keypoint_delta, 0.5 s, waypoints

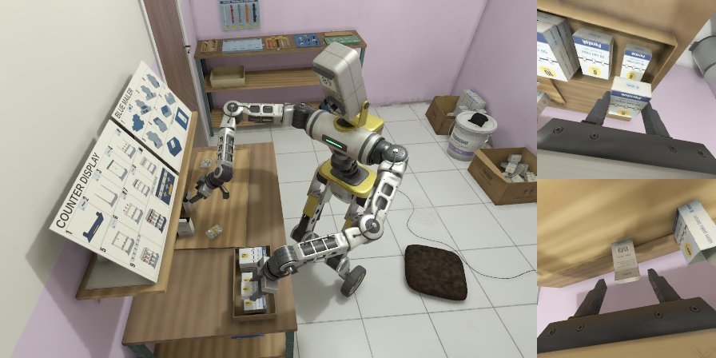R -366 988 948, -72 68 13, -17 0 -98, 72. L -91 988 498, -52 85 -3, 6 0 -100, 51. Base. Camera 1104, -3 69 72, 100 4 0

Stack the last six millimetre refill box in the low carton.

R500500500 L500522497500499502500500493 B500500500
